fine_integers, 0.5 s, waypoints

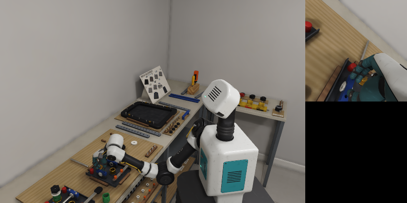R 552 -320 883, 0 0 -100, 83 -56 0, 20, tips 15 29 124, 24 64 125, 6 64 125, -10 40 66, -21 39 60. Base. Camera 392 742 1773, -11 -90 -42, -99 11 2
55185,-31983,88262,-27744,-14694,66,2039,1521,2871,12409,2390,6384,12520,636,6436,12517,-993,3984,6572,-2148,3877,5953,0,0,0

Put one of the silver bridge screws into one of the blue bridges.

55404,-33519,90028,-27887,-14623,-2,2087,1515,2925,12457,2391,6428,12573,638,6449,12575,-995,3988,6588,-2126,3877,5955,-4,-6,2
